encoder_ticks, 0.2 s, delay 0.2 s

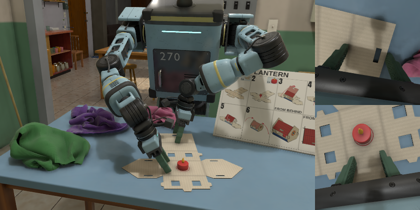R joints 85 4 -81 44 -82 66 -73, 569 27 17, -12 49 -86, 97 24 1, 51. L joints 107 18 -124 117 -117 51 32, 343 28 17, 7 -19 -98, -97 -23 -3, 81. Torso joints 466. Base. Camera 1328 151 490, -92 -19 -33, -21 98 2
3013,2095,1125,2546,1116,2797,1212,51,3269,2251,640,3375,716,2629,2416,81,466,0,0,2048

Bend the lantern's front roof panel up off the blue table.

3008,2090,1121,2536,1112,2796,1206,52,3266,2333,655,3423,634,2562,2407,80,465,0,0,2048
